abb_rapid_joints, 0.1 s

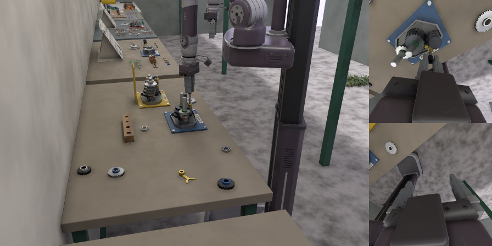R joints 54 26 -1 133 1 22 -55, 240 -434 311, 0 0 -100, 0 -100 0, 94. L joints -40 41 32 104 0 3 18, 298 -15 140, -1 1 -100, -38 -92 0, 15. Torso joints 926. Base. Camera 61 1400 648, 17 -89 -43, -98 -18 -1
T_ROB_R: MoveAbsJ [53.9,25.6,-0.8,132.8,0.6,22.4,-54.5], vmax, fine, tool0;
T_ROB_R: g_MoveTo 94.0;
T_ROB_L: MoveAbsJ [-40.5,41.1,31.8,104.4,0.3,3.2,17.7], vmax, fine, tool0;
T_ROB_L: g_MoveTo 14.7;
Set_torso [926.2];
Set_base [0.0,0.0,0.0];

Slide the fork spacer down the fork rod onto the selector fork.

T_ROB_L: MoveAbsJ [-40.5,42.0,32.1,103.7,0.5,2.6,17.6], vmax, fine, tool0;
T_ROB_L: g_MoveTo 0.0;
